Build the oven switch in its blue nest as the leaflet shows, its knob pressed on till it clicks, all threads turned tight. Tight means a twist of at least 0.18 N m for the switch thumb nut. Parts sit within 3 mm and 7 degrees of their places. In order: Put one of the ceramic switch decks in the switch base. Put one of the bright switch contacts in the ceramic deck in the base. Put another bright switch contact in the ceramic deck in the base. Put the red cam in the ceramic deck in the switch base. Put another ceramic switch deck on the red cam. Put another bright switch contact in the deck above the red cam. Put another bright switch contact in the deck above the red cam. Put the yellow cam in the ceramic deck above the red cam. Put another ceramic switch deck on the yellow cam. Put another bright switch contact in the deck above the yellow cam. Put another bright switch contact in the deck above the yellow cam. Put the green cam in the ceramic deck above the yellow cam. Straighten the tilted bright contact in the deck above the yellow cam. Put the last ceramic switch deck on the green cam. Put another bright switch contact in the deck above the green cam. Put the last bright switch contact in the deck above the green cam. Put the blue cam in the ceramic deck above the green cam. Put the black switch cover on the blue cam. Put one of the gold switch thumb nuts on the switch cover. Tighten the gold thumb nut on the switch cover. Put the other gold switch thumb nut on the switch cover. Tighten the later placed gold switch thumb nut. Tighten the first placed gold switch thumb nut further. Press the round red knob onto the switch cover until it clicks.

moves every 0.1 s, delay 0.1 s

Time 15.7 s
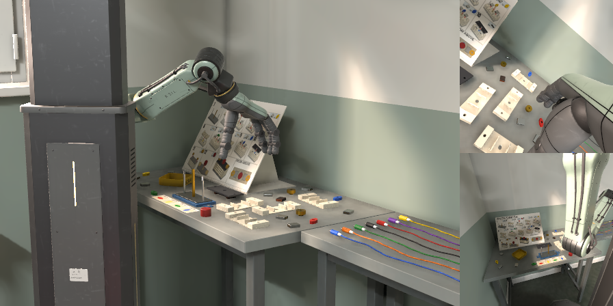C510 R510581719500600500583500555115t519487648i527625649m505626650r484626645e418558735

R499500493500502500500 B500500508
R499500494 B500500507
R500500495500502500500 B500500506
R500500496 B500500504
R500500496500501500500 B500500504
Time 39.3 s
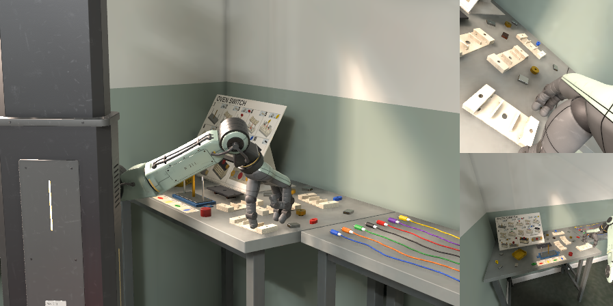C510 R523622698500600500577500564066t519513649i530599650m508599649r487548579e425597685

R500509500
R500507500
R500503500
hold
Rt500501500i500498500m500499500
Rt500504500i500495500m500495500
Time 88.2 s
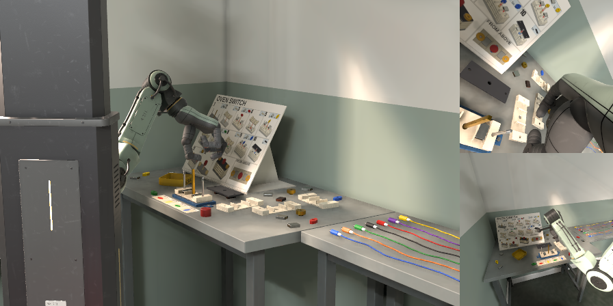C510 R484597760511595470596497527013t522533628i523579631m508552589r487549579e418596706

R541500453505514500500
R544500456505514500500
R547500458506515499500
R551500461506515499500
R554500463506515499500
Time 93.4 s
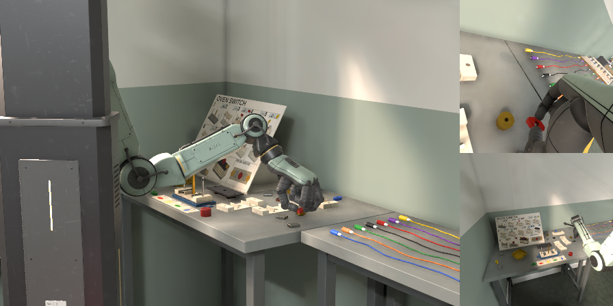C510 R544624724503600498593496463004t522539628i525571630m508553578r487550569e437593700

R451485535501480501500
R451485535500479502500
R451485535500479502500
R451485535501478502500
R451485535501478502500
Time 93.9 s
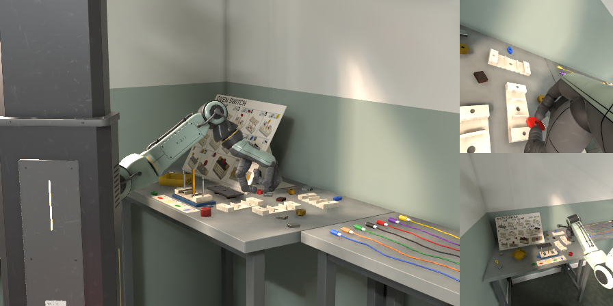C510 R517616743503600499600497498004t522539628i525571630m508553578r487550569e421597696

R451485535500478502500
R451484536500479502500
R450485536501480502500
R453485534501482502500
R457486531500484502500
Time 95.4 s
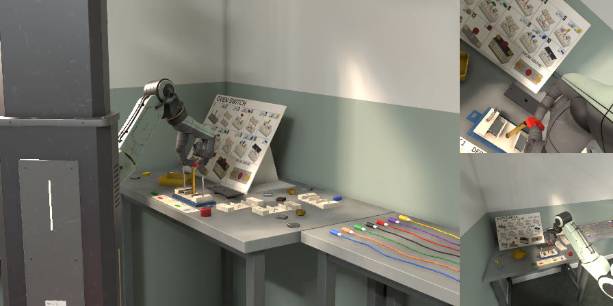C510 R474604773500600500584500554004t522539628i525570631m508553578r487551569e414598694

R496506507
R499504502500500499500
R500503500
R500504500
R500504500
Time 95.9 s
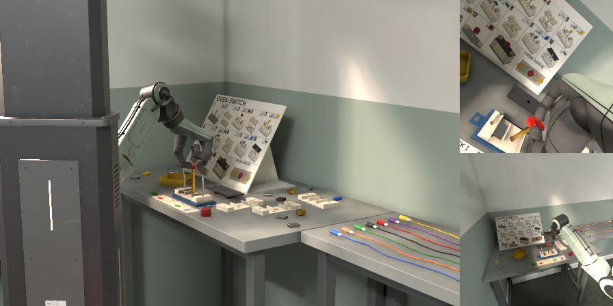C510 R472606776503600500585498553004t522539628i525570631m508553578r487551569e413598694

R500504500
hold
hold
hold
R499512500
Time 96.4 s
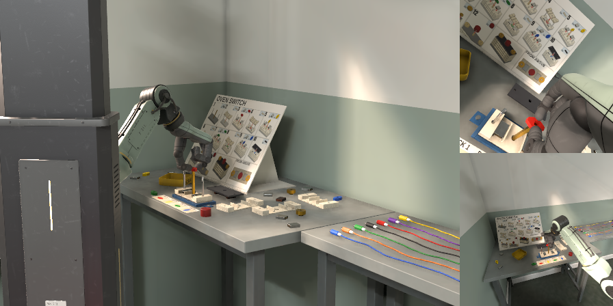C510 R472608776503600500585498553004t522539628i525570631m508553578r487551569e412598693

R499523500
R500527500
R500527500
R500528500
R500526500
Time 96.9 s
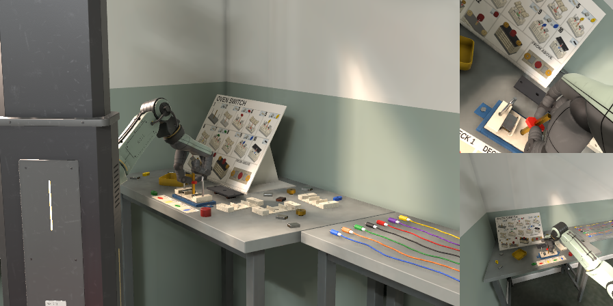C510 R472619776503600500585498553004t522539628i525570631m508553578r487551569e410598688

R500517500
R500508500
hold
R500501500
hold
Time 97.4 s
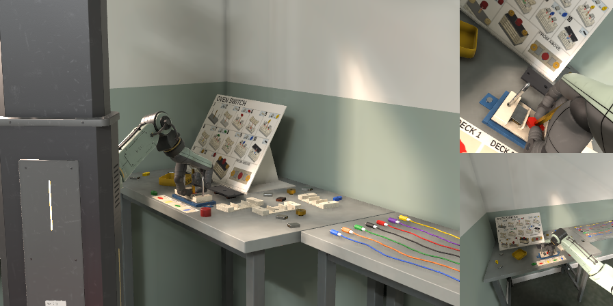C510 R472627776503600500585498553004t522539628i525570631m508553578r487551569e408598685

hold
Rt501503499i500497499
Rt500501500i500499500
Rt500499500i500501500
hold
Rt500499500i500501500
Rt500499500i500501500
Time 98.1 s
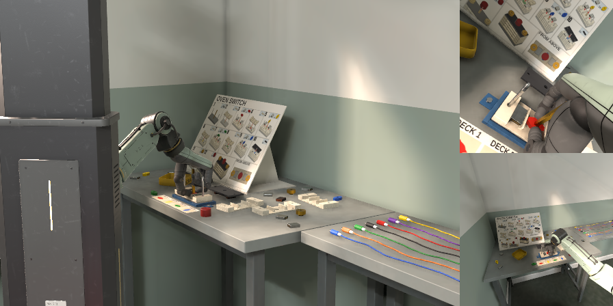C510 R472627776503600500585498553006t522537629i524572631m508553578r487551569e408598685

Rt500497500i500503500
Rt500495500i499505500
Rt500497500
Rt500499500i500502500
R500497500t500501500
R500485499
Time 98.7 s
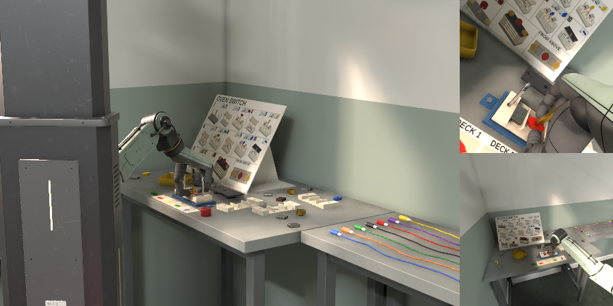C510 R472627776503600500585498553012t522533629i524576631m508553578r487551569e408598685

R501472498t500501500i499501500m500499504r500499504
R504462493500499501500m500500507r500499506
R507458488500499502500m500500507r500499506
R510466483499499502500m500500506r500499506
R510477481499499502500m500500504r500499504
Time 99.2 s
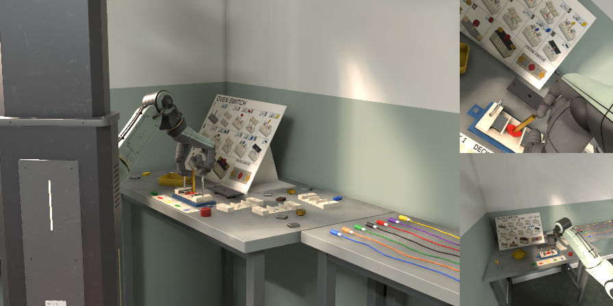C510 R474609772501600501584498554011t522535629i523577631m508553585r487550576e411598689

R506489488m500500503
R502497496
Rr500500501
hold
hold
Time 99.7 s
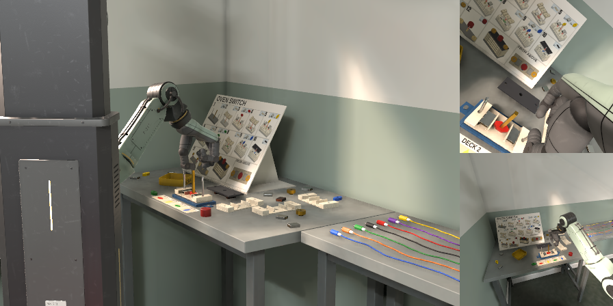C510 R476605768500600500584500555011t522535629i523577631m508552589r487549579e412598691

Rt500497505i499505506m499500505
Rt500484516i500520517m499502523
Rt500470519i503535518m498526548
Rt501463513i506537510m500563552
Rt499471503i507524501m501561532
Rt497484499i505511498m502544509
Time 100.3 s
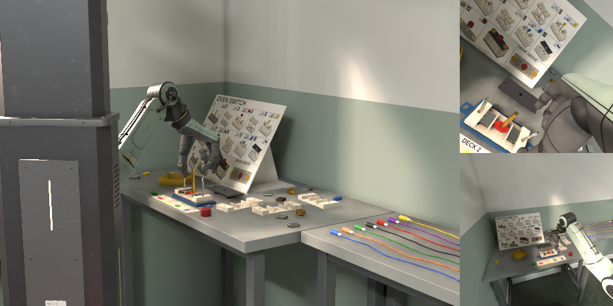C510 R477605768500600500584500555074t522504649i526615651m506580641r487549580e412598691

Rt497492498i503503499m501519500
Rt498497499
hold
R504501498t500502501i500499500m500498500
R518504492t500505501i500496500m500494500
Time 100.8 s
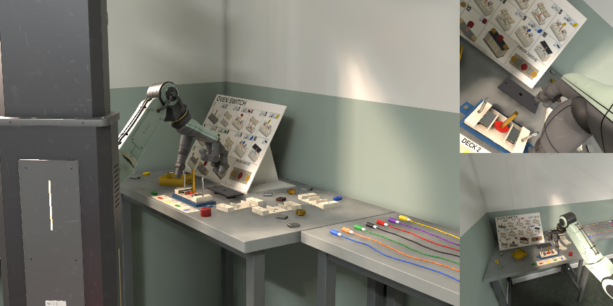C510 R477605768500600500584500555115t519487648i531623650m508625650r487549580e412598691

R533508485t500509501i500494500m500491500
R546511480500501500500t500511501i500494499m500490500
R553512477500502500500t500509500m500489500
R555512477t500506500i500494499m500489500
R556512479500502499500t500503498i500493499m500489500
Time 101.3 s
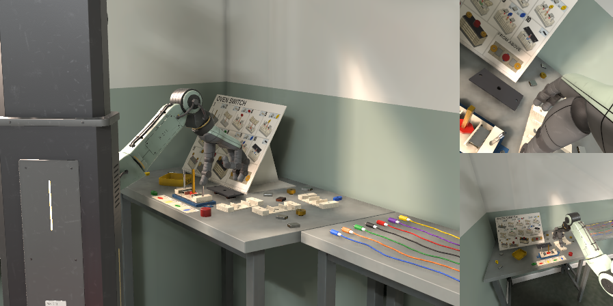C510 R496610759499600500584501554094t519499651i530612651m508612650r487549580e417597693

R557511483t500503499i500491500m500495500
R558509487500502499500t500506500i500496500m500495500
R560507493t500509500i500495500m501496500
R561505498500502498500t500509500i500496500
R561502504500502498500t500503500m500498500
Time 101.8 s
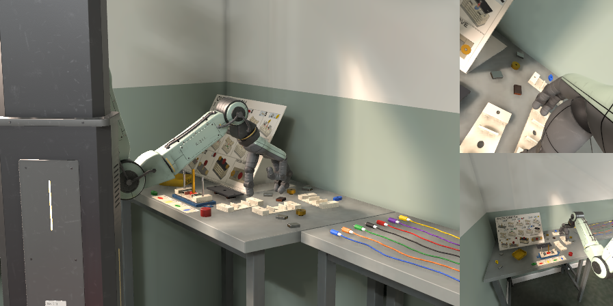C510 R527615751499600500586501551074t520508649i530602650m508601650r487549580e434594699

R560501509500502499500t500498500i501500500
R560500512t500502500i500498500m500498500r500500499
R557499512500501498500t500501500i500499500m500500499r500499500
R548499511500501498500t500501500m500499500
R535499509t500504500i500497500m500498500r500500499
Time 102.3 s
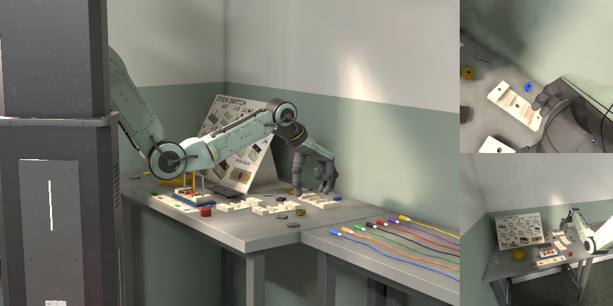C510 R560616755499600500587501549067t520512649i531598650m508598650r487549579e460583707

R518499505t500501500i501500500m500501501r500501500
R505499503i500501500m500501500
R499499502500501499500r500500501
hold
hold
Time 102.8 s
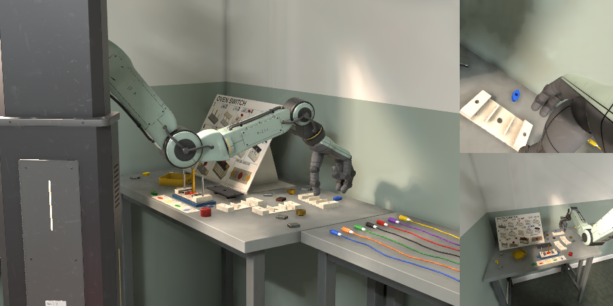C510 R570616758500600500588500548065t520514649i531598650m508598650r487549580e467577709

hold
R500501500
R500510500
R500519500
R500518500
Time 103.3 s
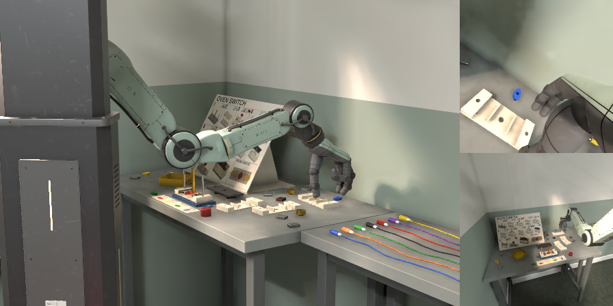C510 R570619758500600500588500548066t520514649i531599650m508598650r487549580e467577709

R500512500
R500510500
R500509500
R499506500
R499503500
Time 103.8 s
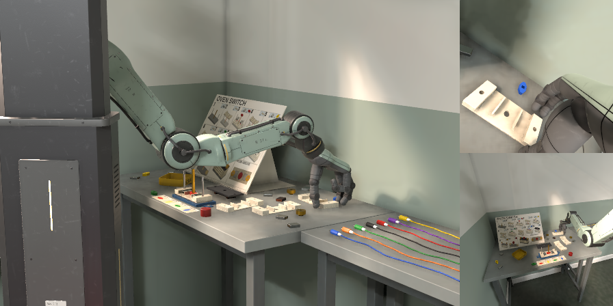C510 R570626758500600500588500548066t520514649i531599650m508598650r487549580e466578709

hold
Rt500501500i500498500m500498500
Rt500505500i500495500m500495500
R500501500
Ri500495500m500495500
Rt500504500i500495500m500495500
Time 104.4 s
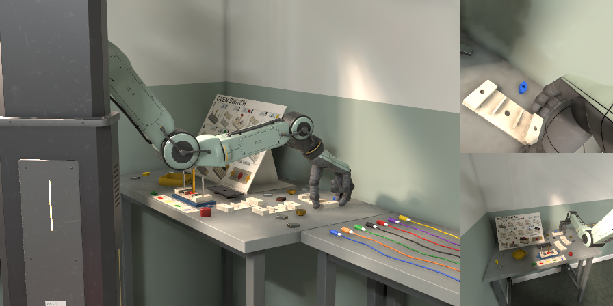C510 R570626758500600500588500548060t519516649i531595650m508594650r487549580e466578709

Rt500504500i500495500m500495500
Rt500504500i500494500m500495500
Rt500505500i500494500m500495500
Rt500500499i500494500m500501500
Ri500494500m500501500
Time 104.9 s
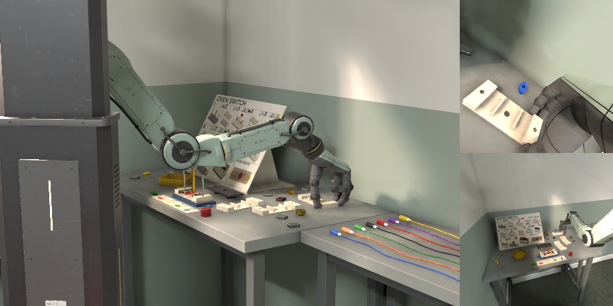C510 R570626758500600500588500548052t519518649i531588650m508588650r487549580e466578709

Rt500511499i500495499m500495499r500500499
Rt502529495i499488497m500486496r500500497
Rt504544488i498480494m499480493r500500496
Rt505547486i497477494m499478492r500500496
Rt505547485i497477493m499477491r500500497
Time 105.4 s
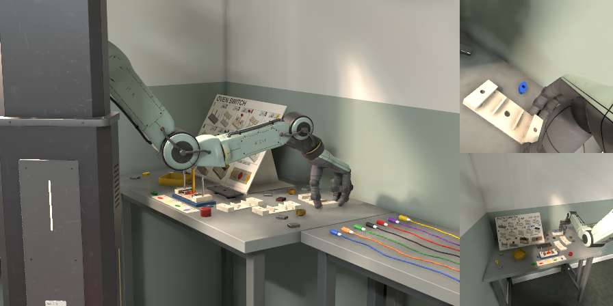C510 R570626758500600500588500548047t519520649i531586650m508587650r487549577e466578709

Ri497480494m500475491r500500497
Rt504545485r500500497
Rr500501497
Rr500501497
R500501500
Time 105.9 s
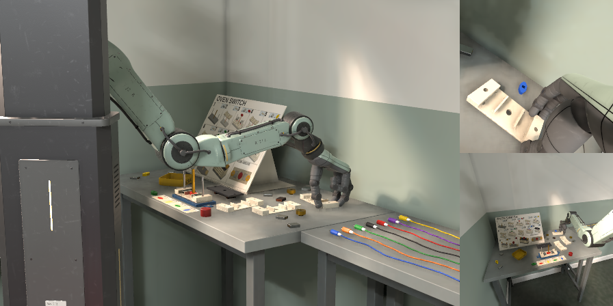C510 R570626758500600500588500548044t520522649i531583650m508587650r487549572e466578709

R500496500r500501497
R500490500
R500482500t503538489i497483495m499478492r500501498
R496477500t502532492i498486496m499481493r500501498
R481471502501499500500t503534491i498485496m500480493
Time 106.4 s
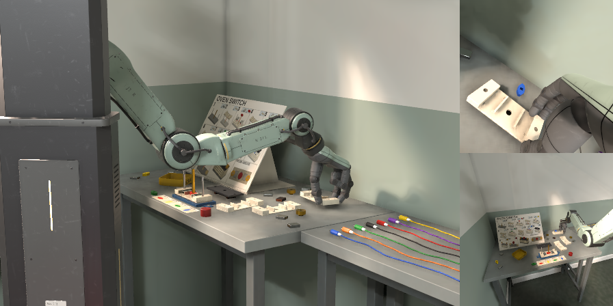C510 R570622758500600500588500548044t520522649i531583650m508588650r487551568e466578709

R464470504501498500500t503538489i498483495m500478492r500501500
R450476505500497500500t504543487i497481495m500476491
R442484506500497500500t504545485i497480494m500475490
R438489506501497501500
R437490506501497501500
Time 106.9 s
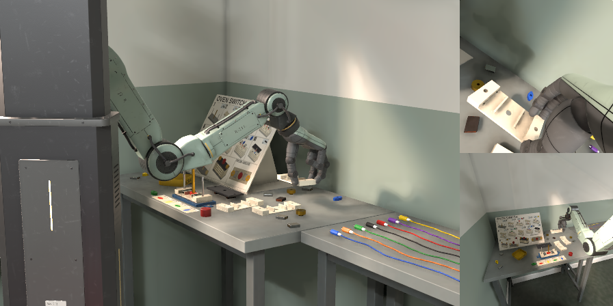C510 R550609760502600501586498551044t520522649i531584650m507588650r487552567e453586707

R438490506501497501500
R438491506501497501500
R438491506500497501500
R438491507500497501500
R438490507501497501500
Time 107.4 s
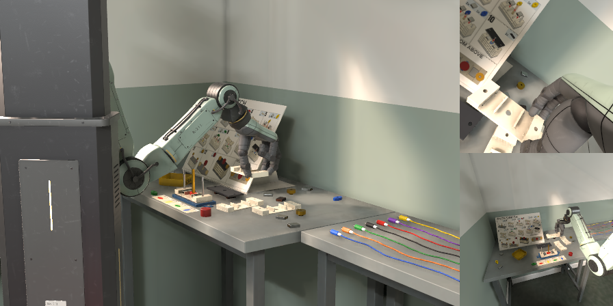C510 R516603762502600503583497555044t520522649i531583650m508588650r487552567e432594702

R438490506501497501500
R443491505501497501500
R449493505
R463498504500498502500
R477502503
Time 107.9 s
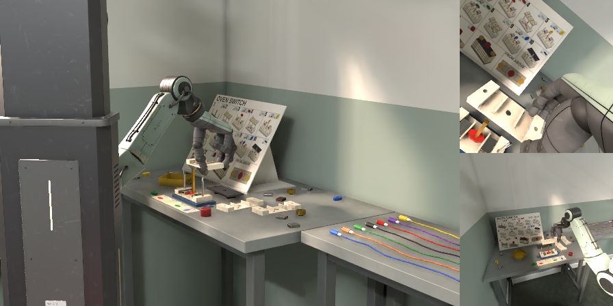C510 R484598765503600504581495559044t520522649i531583650m508588650r487552567e416597694

R490502502
R497501501
hold
hold
R501501499501499502500
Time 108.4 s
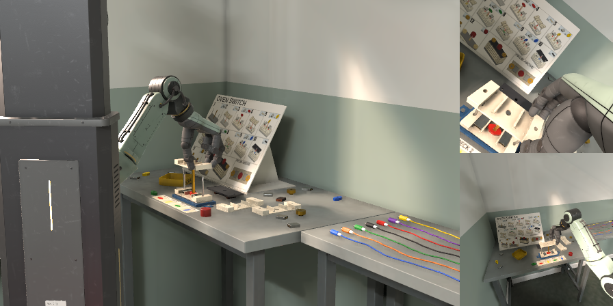C510 R478599766501600504580497560044t520522649i531583650m508588650r487552567e413598692

R502504498502499503500
R501505499
R500504500
R500504500t503544486i497479494m499474490
R500505500
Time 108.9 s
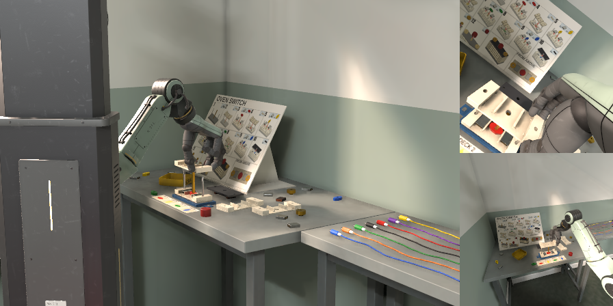C510 R478601766499600505580498560044t520522649i531583650m508588650r487552567e413598691

R500507500
R500507500
R500507499
R500506499
R500503500
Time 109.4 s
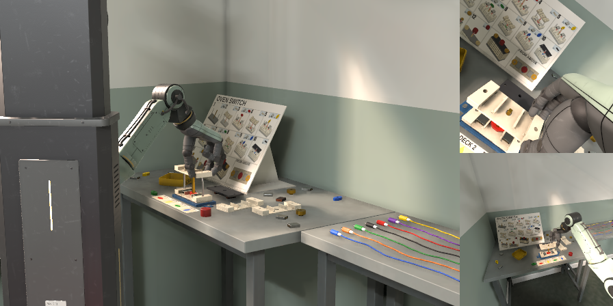C510 R478605765499600505580498560044t520522649i531583650m507588650r487552567e411598689

hold
hold
R500503500
R500505500501500500500
R500505500
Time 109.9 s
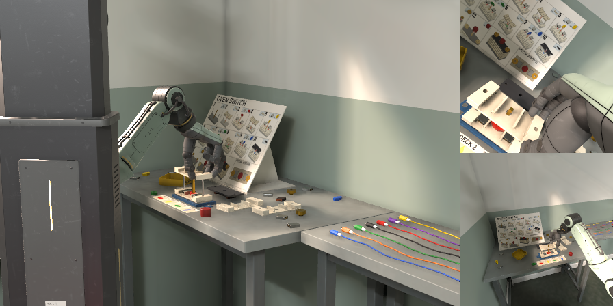C510 R479606766499600505580498560044t520522649i531583650m507588650r487552567e410598688

R500504500
R500503500
R500503500
R500503500
R500502500
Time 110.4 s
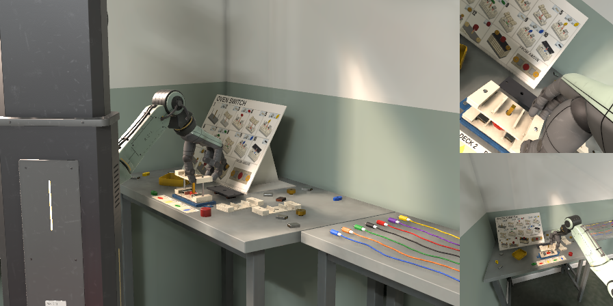C510 R479609766499600506580497560044t520522649i531583650m507588650r487552567e409598687

R500501500
hold
hold
hold
R500502500t501538489i497482495m501478492
R500506500t500531493i497486496m501482494r500500499
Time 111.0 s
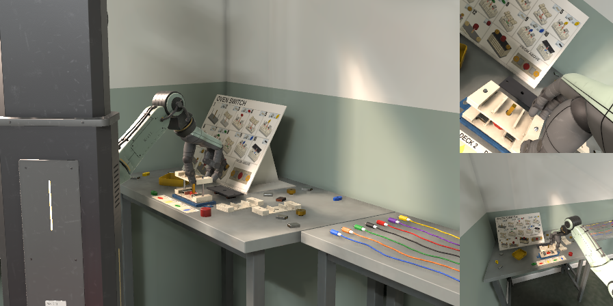C510 R479609766499600506580497560044t520522649i531583650m507588650r487552567e408598686

R500511500t500523495i497490497m501485495
R500514500t500516497i498493498m501488496
R500516499t500514498i499495499m501490497
R500515500t500512498i499497499m500491497
R500512500t500511499i499498499m500492498r500500501
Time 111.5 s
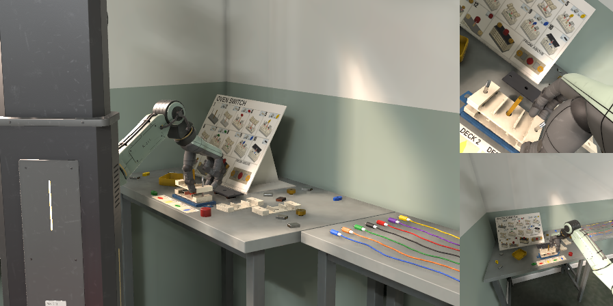C510 R479616766498600506580498560046t519520649i531583650m509587650r487552566e406598684

R500508500t500510499m500493498
R500504500t500509499i499499500
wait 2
Rt500504500m500497500
Rt500499500i500500499m500499500
Ri500501500m500501500
hold
Rt500499500i500502501m500501500
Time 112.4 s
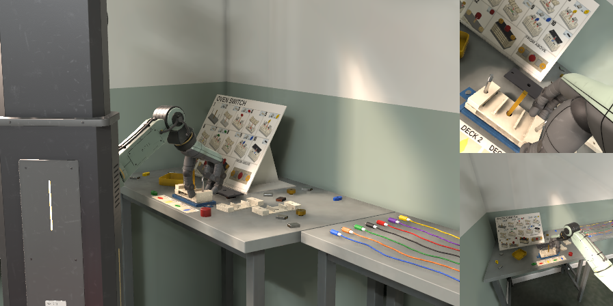C510 R479619766499600506580497560049t519518649i531583649m508589650r487552567e405598682

Ri500503500m500501500
Rt500495500i500507500m500505500
Rt500493500i500516500m500509499r500498505
Rt501495500i500518500r500499506
Rt501499500i500509500m500504500r500499506
R500500500i500501500r500499506
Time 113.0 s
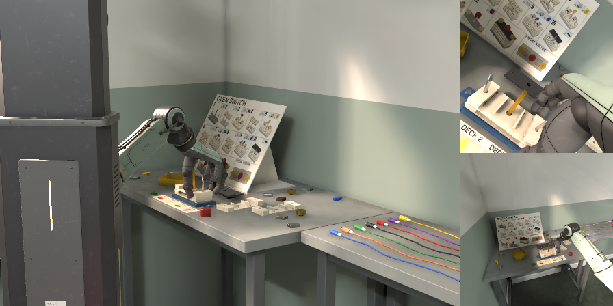C510 R479619766499600506580497560067t519512649i531598650m508598649r487550572e405598682

Rt500501500i500497500r500498505
R500497500t500501500r500499504
R500491500
R500482500r500500502
R500474500
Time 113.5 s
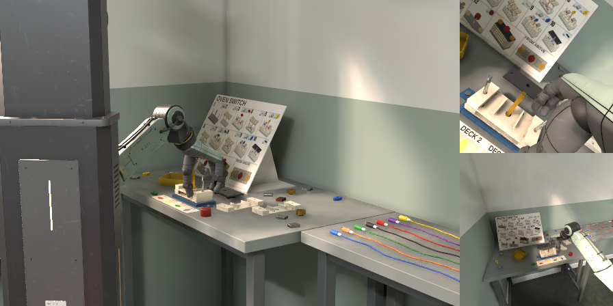C510 R479618766499600506580497560066t519513649i531599649m508599650r487549579e405598683

R500476500
R500488500
hold
R500500500
hold
Rt500499500i500502501m500499500
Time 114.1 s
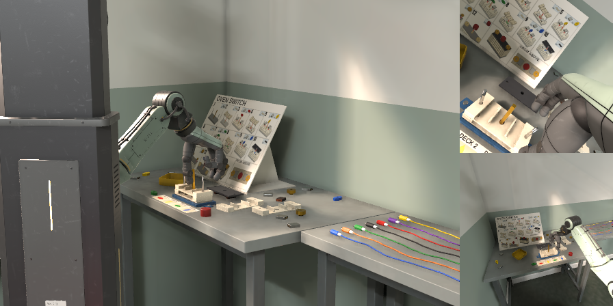C510 R479609766499600506580497560066t519513649i531598649m508599650r487549580e408598686

Rt500494501i497508502m499486495
Rt500485501i494517501m498465476
Rt500478499i493521498m499459455
Rt500481498i492516497m501473451
Rm501490468
Ri497503499
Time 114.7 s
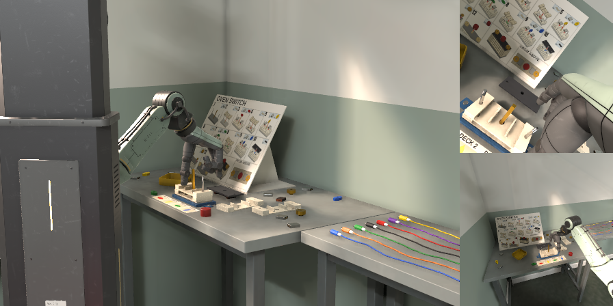C510 R479609766499600506580497560078t519491648i523622649m507554604r487549580e408598686

Rm500499495
hold
hold
hold
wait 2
R489500517499492499500t500507501i500492502
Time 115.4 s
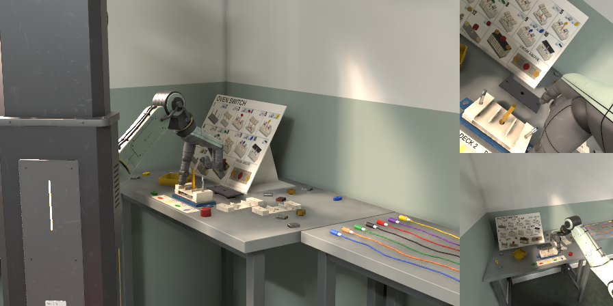C510 R479609766499600506580497560082t519487648i520625648m507552590r487549580e408598686

R477500535498483498500t500511501i500488502
R470500546497477497500t500512501i500487501
R467500550497473496500t500511500i500489500
R467500549498472496500t500510500i500490500
R469499547498471496500t500510499i500490496
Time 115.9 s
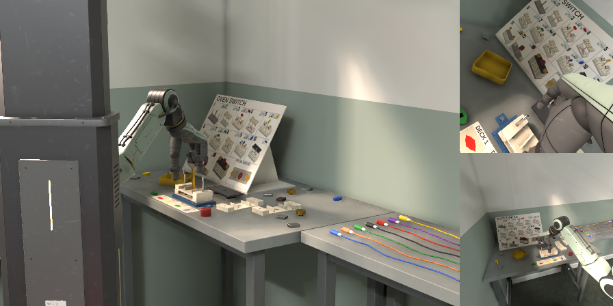C510 R465609786503600501552497585058t520503649i520608650m507552590r487549580e413598693

R470499544499471496500t500510495i500490490
R471500543500471496500t501511487i501490485
R472500542500471496500t502510483i502491485
R472499542501471496500t502507486i502491491
R472499541502471495500t501507492i501497496
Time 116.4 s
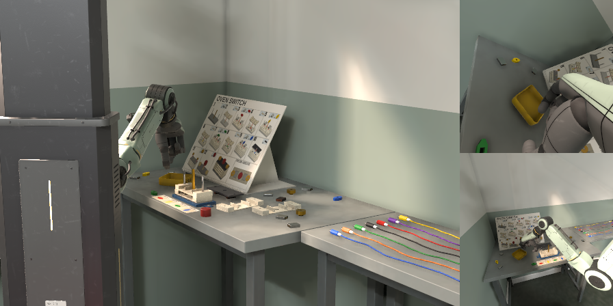C510 R449609810511599502500498600031t522521633i522589632m507552590r487549580e418595708

R472500541502471495500i500497499
R472500541502471496500i500498500
R472500542503471496500
R471500543503472496500t500502500
R471502544504472497500i500498499r500500499
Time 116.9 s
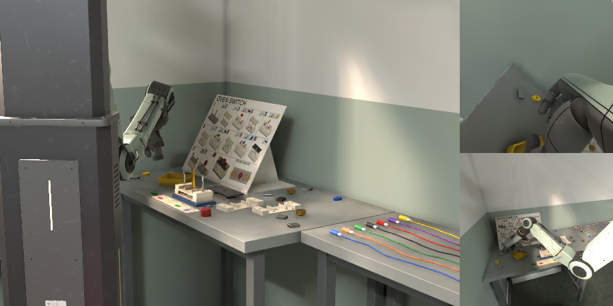C510 R434609833516598513448498585023t522527628i522585631m507552590r487549580e422590725

R472507543504473498500t500500501i500499500
R473513541504474498500t500501500
R478521533504477498500i500501500
R486530521504482499500r500500501
R493524510503489499500
